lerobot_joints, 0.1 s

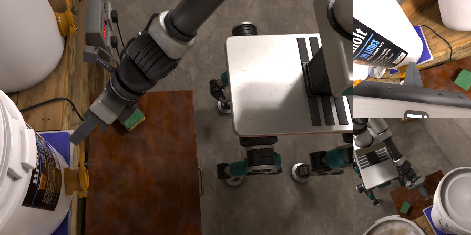R joints -20 40 0 103 -24 -10 -105, 670 253 305, 66 31 -69, -26 -76 -60, 0. Torso joints 286. Camera 467 461 1009, -1 -33 -95, -100 4 0
{"j1.pos": -19.8, "j2.pos": 40.2, "j3.pos": -0.2, "j4.pos": 102.7, "j5.pos": -24.4, "j6.pos": -10.4, "j7.pos": -104.8, "grip.pos": 0, "t1.pos": 286.5}

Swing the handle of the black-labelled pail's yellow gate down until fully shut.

{"j1.pos": -20.0, "j2.pos": 42.9, "j3.pos": -0.9, "j4.pos": 101.2, "j5.pos": -24.3, "j6.pos": -11.8, "j7.pos": -104.9, "grip.pos": 0, "t1.pos": 286.5}
